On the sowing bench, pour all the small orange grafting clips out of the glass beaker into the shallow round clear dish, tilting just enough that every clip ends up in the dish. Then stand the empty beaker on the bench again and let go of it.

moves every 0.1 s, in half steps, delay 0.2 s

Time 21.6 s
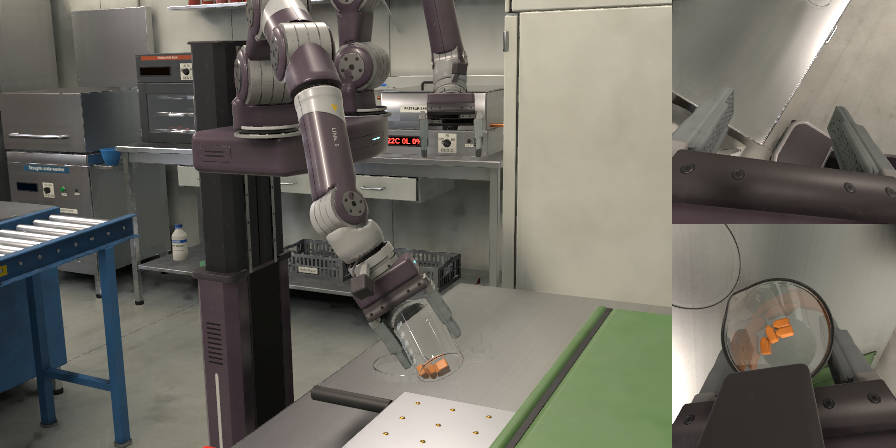C512 R530607532554583489583445494072e486503577 L554554661493573432401500511094e538447711

R501500501468500486500
R501504504467500485500
R501504504465500483500
R501504504464500485500e487542536 Le501500499
R500506508464500485500e491538522 Le503500497
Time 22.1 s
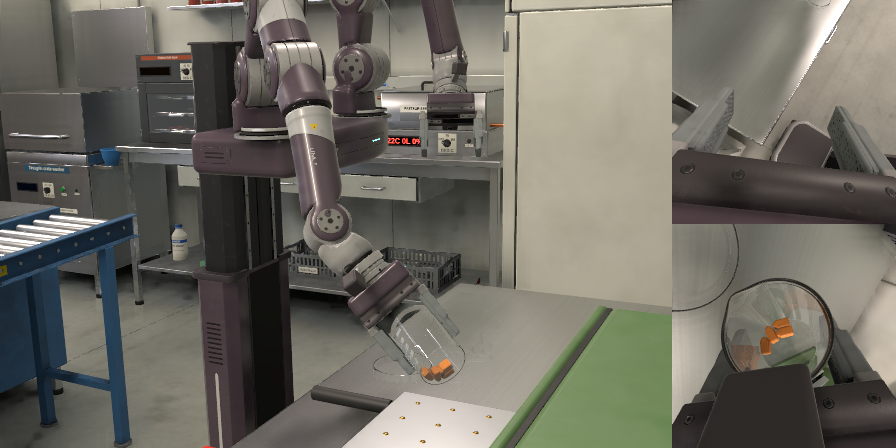C512 R530608531563571468576436511072e482510588 L554554661493573432401500511094e537447711

R497506508467500485500
R497506508467500485500e494542511 Le501500499
R497502508469500488500e497532503 Le503500497
R494498508474500489500e497526500 Le503500497
R495494510478500491500e499520496
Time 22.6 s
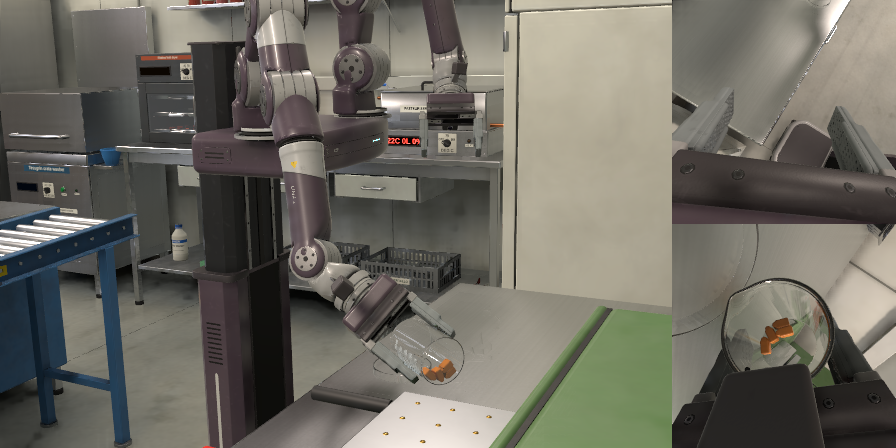C512 R530611533572548449567433532072e479521594 L554554661493573432401500511094e538447711

R497492508482500492500e500516494 Le501500499
R498492507485500492500e500512494 Le503500497
R498494507489500494500e500512494
R498494504490500495500
R498496504493500496500e500506494
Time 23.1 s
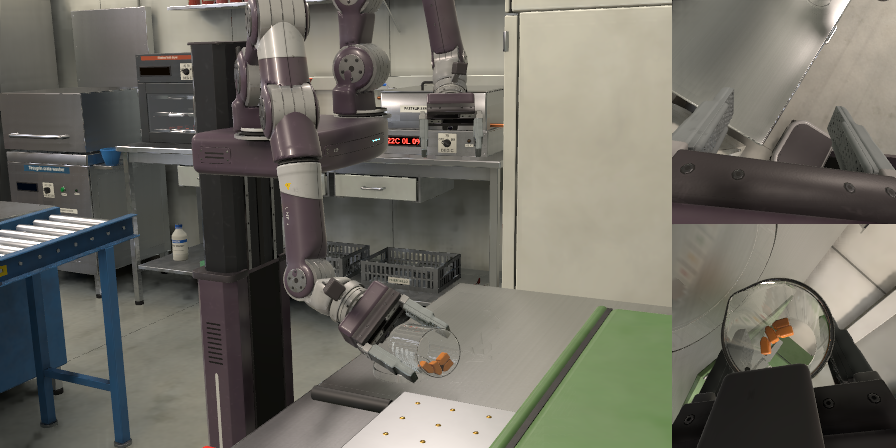C512 R529610534575533442562435544072e479527593 L554554661493573432401500510094e538447711

R498496504494500497500e502504493
R498496504494500497500e502502493
R498496504494500497500e502504493
R498496504494500497500e500504494
R498496504494500500500e502504496
